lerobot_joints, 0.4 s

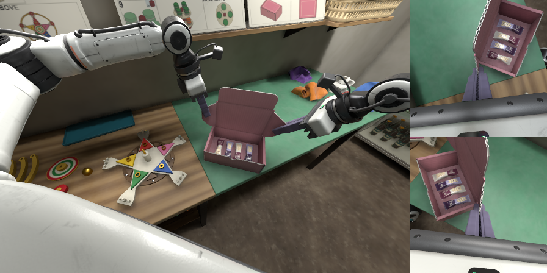R joints 105 47 -108 102 -78 48 -13, 545 -115 932, 31 46 -83, 88 -46 7, 2. L joints 98 43 -90 97 94 -77 -4, 532 149 954, 21 -21 -95, -85 -53 -7, 2. Torso joints 314. Base. Head 18 49. Camera 144 25 1281, 63 21 -75, 32 -95 0
{"right_j1.pos": 104.9, "right_j2.pos": 47.3, "right_j3.pos": -108.3, "right_j4.pos": 101.7, "right_j5.pos": -78.1, "right_j6.pos": 47.5, "right_j7.pos": -12.9, "right_grip.pos": 2, "left_j1.pos": 98.4, "left_j2.pos": 42.7, "left_j3.pos": -90.2, "left_j4.pos": 97.1, "left_j5.pos": 93.9, "left_j6.pos": -77.3, "left_j7.pos": -3.6, "left_grip.pos": 1, "t1.pos": 314.4, "forward.pos": 0.0, "left.pos": 0.0, "turn_left.pos": 0.0, "pan.pos": 18.4, "tilt.pos": 48.6}

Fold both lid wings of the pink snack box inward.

{"right_j1.pos": 108.6, "right_j2.pos": 46.3, "right_j3.pos": -114.1, "right_j4.pos": 120.0, "right_j5.pos": -116.3, "right_j6.pos": 47.6, "right_j7.pos": 46.6, "right_grip.pos": 0, "left_j1.pos": 99.1, "left_j2.pos": 44.0, "left_j3.pos": -92.0, "left_j4.pos": 111.2, "left_j5.pos": 80.6, "left_j6.pos": -75.7, "left_j7.pos": 34.8, "left_grip.pos": 0, "t1.pos": 314.3, "forward.pos": -0.1, "left.pos": 0.0, "turn_left.pos": 0.0, "pan.pos": 18.3, "tilt.pos": 48.6}
